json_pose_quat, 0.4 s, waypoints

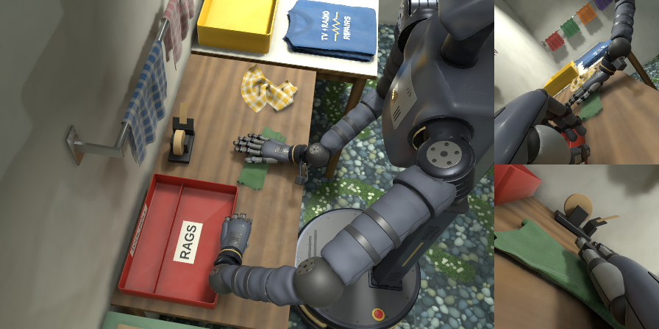R 438 -121 747, 47 -10 -88, 86 -18 48, 30, tips 56 104 74, 27 144 97, 4 153 102, -18 145 98, -40 123 85. L 452 191 871, -5 -50 -87, 9 86 -50, 10, tips 15 -35 125, 21 -60 125, 4 -60 125, -13 -60 122, -28 -62 109. Base. Camera 427 765 2099, 3 -54 -84, -99 -10 3
{"right": {"position": [0.438, -0.121, 0.747], "rotation": [0.192, 0.753, 0.610, 0.155], "gripper": 0.030, "thumb": [0.056, 0.104, 0.074], "index": [0.027, 0.144, 0.097], "middle": [0.004, 0.153, 0.102], "ring": [-0.018, 0.145, 0.098], "little": [-0.040, 0.123, 0.085]}, "left": {"position": [0.452, 0.191, 0.871], "rotation": [0.015, -0.048, -0.965, 0.258], "gripper": 0.010, "thumb": [0.015, -0.035, 0.125], "index": [0.021, -0.060, 0.125], "middle": [0.004, -0.060, 0.125], "ring": [-0.013, -0.060, 0.122], "little": [-0.028, -0.062, 0.109]}, "base": [0.000, 0.000, 0.000]}

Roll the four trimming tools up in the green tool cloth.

{"right": {"position": [0.425, -0.142, 0.752], "rotation": [0.200, 0.790, 0.562, 0.143], "thumb": [0.057, 0.104, 0.074]}, "left": {"thumb": [0.015, -0.034, 0.125], "index": [0.021, -0.059, 0.125], "ring": [-0.013, -0.061, 0.122], "little": [-0.028, -0.063, 0.109]}}
